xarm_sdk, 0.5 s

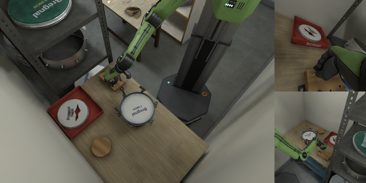R 431 -501 68, 0 0 -100, 49 -87 0, 6, tips 15 35 124, 24 57 125, 6 56 125, -10 40 65. Base. Camera 931 -146 1116, -43 -16 -89, -36 93 0
arm.set_servo_cartesian([431.0, -501.3, 68.4, 179.9, -0.2, 29.2])
arm.set_gripper_position(56)
arm.move_thumb(15.0, 35.0, 124.1)
arm.move_index(23.6, 57.0, 125.2)
arm.move_middle(6.4, 55.7, 124.7)
arm.move_ring(-9.9, 40.2, 65.0)
base.move(0.0, 0.0, 0.0)

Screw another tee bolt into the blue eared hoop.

arm.set_servo_cartesian([430.7, -500.4, 89.2, 179.9, -0.2, 25.0])
arm.set_gripper_position(0)
arm.move_thumb(17.9, 59.0, 115.1)
arm.move_index(21.8, 47.2, 121.4)
arm.move_middle(5.4, 44.8, 119.8)
arm.move_ring(-9.9, 40.2, 59.2)
